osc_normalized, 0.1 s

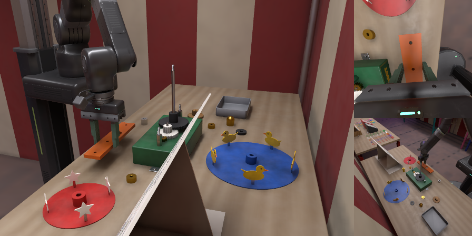R 454 -325 54, 0 0 -100, -99 -17 0, 48. Base. Camera 959 -911 426, -40 83 -38, 90 43 -1

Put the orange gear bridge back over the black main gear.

[0.071, 0.031, 0.119, 0.004, 0.001, 0.037, 0.31, 0.000, 0.000, 0.000]
